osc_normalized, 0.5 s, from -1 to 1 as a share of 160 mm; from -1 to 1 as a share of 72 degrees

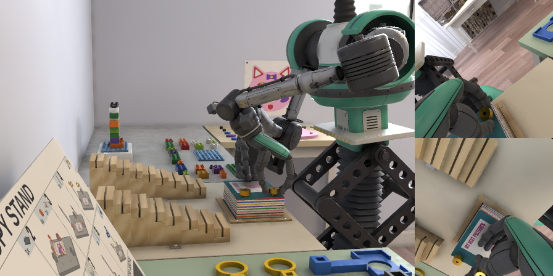R 365 156 94, 14 93 -35, 0 -35 -94, 14, tips 15 32 124, 21 61 125, 4 61 125, -13 62 121, -28 64 110. L 317 254 76, 1 1 -100, 100 -9 1, 24, tips 15 -27 124, 24 -65 125, 5 -67 125, -10 -42 56, -22 -42 51. Base. Camera 664 1334 391, -17 -97 -17, -99 17 1

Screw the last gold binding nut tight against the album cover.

[0.000, 0.000, 0.000, 0.000, 0.000, 0.000, 0.62, 0.000, 0.000, 0.000, 0.000, 0.000, 0.000, 0.000, 0.000, 0.000, 0.000, 0.000, 0.000, 0.000, 0.000, 0.000, -0.010, -0.002, -0.002, -0.007, -0.006, 0.760, 0.34, 0.001, 0.010, 0.001, 0.000, -0.012, 0.005, 0.006, -0.004, 0.000, 0.003, 0.013, 0.046, 0.006, 0.017, 0.049, 0.000, 0.000, 0.000]
